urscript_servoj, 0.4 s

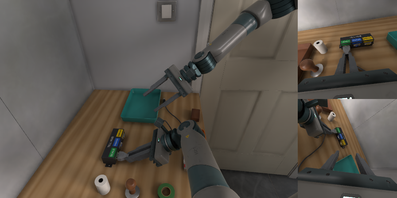R joints 73 4 -118 72 7 -14 35, 690 207 155, 42 70 -58, 80 1 59, 69. L joints 18 33 -52 89 -22 -77 -82, 617 387 23, 62 54 -58, 66 -75 0, 12. Torso joints 916. Camera 252 576 587, 63 -51 -59, -66 -75 -5
servoj([1.2690, 0.0722, -2.0528, 1.2650, 0.1246, -0.2404, 0.6146]) # right
rq_move(119) # right
servoj([0.3138, 0.5701, -0.9154, 1.5454, -0.3767, -1.3388, -1.4358]) # left
rq_move(232) # left
set_torso([0.916])

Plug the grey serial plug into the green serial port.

servoj([1.2687, 0.0757, -2.0510, 1.2713, 0.1225, -0.2440, 0.6140]) # right
servoj([0.3130, 0.5712, -0.9155, 1.5529, -0.3753, -1.3442, -1.4379]) # left
rq_move(184) # left
